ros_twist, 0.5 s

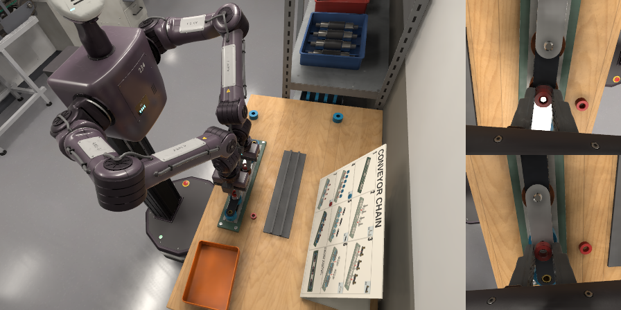R 451 -131 82, 0 0 -100, 100 0 0, 21. L 450 -4 70, -1 1 -100, -100 0 1, 21. Base. Camera 692 -546 944, -28 53 -80, 94 31 -12

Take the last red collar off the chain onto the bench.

right_twist: {linear: {x: 0.000, y: 0.001, z: 0.012}, angular: {x: 0.00, y: 0.00, z: 0.00}}
right_gripper: {position: 0.000}
left_twist: {linear: {x: -0.001, y: 0.002, z: 0.032}, angular: {x: 0.00, y: 0.00, z: 0.00}}
left_gripper: {position: 0.000}
cmd_vel: {linear: {x: 0.000, y: 0.000}, angular: {z: 0.000}}
